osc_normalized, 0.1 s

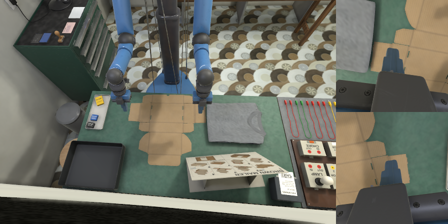R 639 -184 225, 26 1 -97, 3 -100 0, 0. L 630 235 224, 26 1 -97, 3 -100 0, 0. Base. Camera 1070 141 1088, -44 -9 -90, -8 100 -6

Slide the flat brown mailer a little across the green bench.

[0.002, 0.000, -0.033, 0.000, 0.000, 0.000, 1.00, -0.002, 0.004, -0.027, 0.000, 0.000, 0.000, 1.00, 0.000, 0.000, 0.000]
